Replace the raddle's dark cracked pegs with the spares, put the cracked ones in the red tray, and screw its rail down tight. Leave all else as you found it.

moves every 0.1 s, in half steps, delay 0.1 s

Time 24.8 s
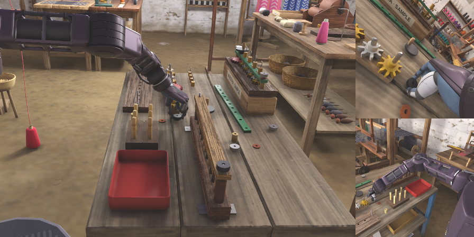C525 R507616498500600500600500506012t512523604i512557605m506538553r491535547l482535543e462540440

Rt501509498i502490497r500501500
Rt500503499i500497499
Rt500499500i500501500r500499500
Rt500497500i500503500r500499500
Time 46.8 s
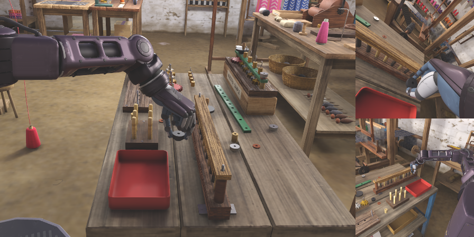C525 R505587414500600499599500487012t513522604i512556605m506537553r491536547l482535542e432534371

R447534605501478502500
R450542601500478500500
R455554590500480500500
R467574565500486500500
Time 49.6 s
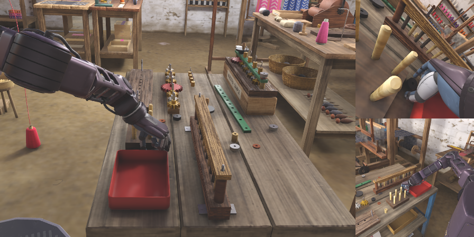C525 R492616440500600499600500505025t512513604i512565605m506536560r491534552l482533547e445540384

Rr500501503
Rm500500501r500500502l500500501
R498494501l500500501
R498484501
R501468502
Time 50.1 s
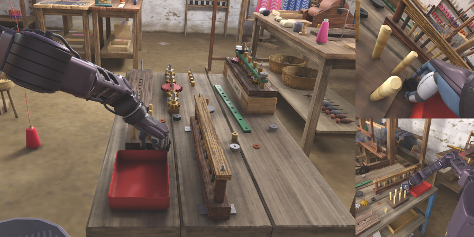C525 R492616440500600499600500505026t512513604i512566605m505537562r491534555l482532550e445540384

R503450501
R507432500
R513416498
R519410497
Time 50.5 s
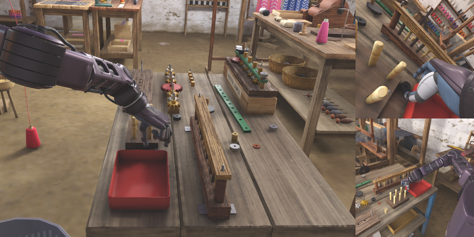C525 R493607440500600499600500505026t512512604i512566605m505536562r491534555l482532550e444537382

R524410496
R521422496
R519434497
R512456499
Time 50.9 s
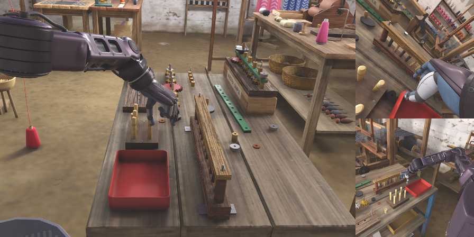C525 R497591439500600500600500505026t512512604i512566605m505536562r491534555l482532550e441532380

R506476501
hold
hold
hold
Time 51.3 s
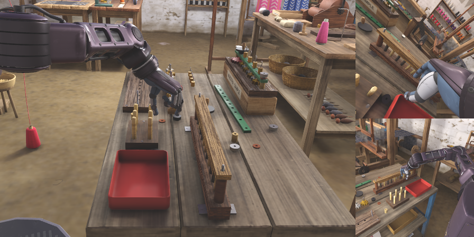C525 R499585439500600499600500505026t512512604i512566605m505536562r491534555l482532550e441531380

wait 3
R498500501
hold
hold
Ri500501500
Rt500495501i501507501m500501510
Rt500487501i502514501m499511528
Rt501480500i506518500m499537540
Rt501482498i505517498m500549532
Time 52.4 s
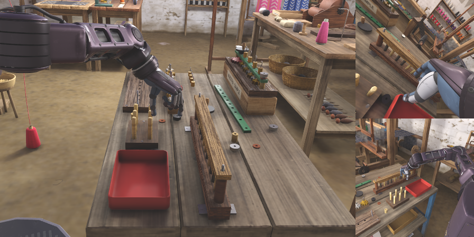C525 R499586439500600499600500505041t512504605i514576607m504540582r491534555l482532550e441531379

Ri505510498m501541515
Rm501523502
Rm501509499
hold
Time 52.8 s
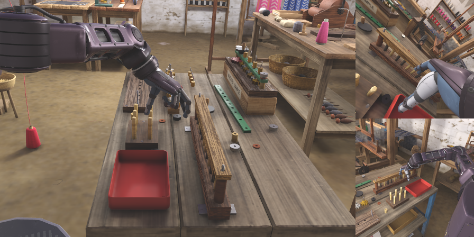C525 R499586439500600499600500505081t513490603i519589604m505587606r491534555l482532550e441531379

R501498502t500511501i500494501m500493500
R513496501t500516501i500488501m500488500
R528494498t500515501i500487501m500488500
R544492494t500505500i501490500m500489500
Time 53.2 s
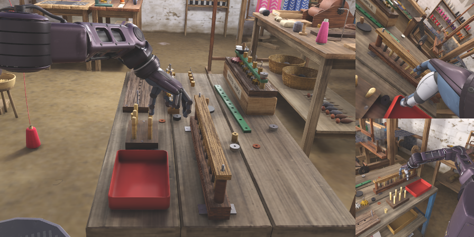C525 R500585439500600499600500505066t513501605i519580606m505580605r491534555l482532550e442531380

R558490493t500503500i500497500m500495500
R573488490i500497500m500496500
R579486488502500499500t500507500i499500500m500499500
R573486490t500501500i500501500
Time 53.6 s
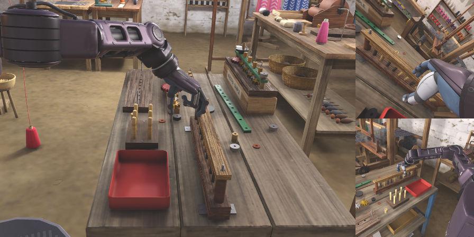C525 R512584437500600499600500506055t513506605i520573606m505573605r491534555l482532550e445530384

R562488492t500505500i500499500m500497500r500500499
R547490495t500498500m500499500r501500500
R534492497r501500500e514494522
R518494498m500501500r500500501e505490511
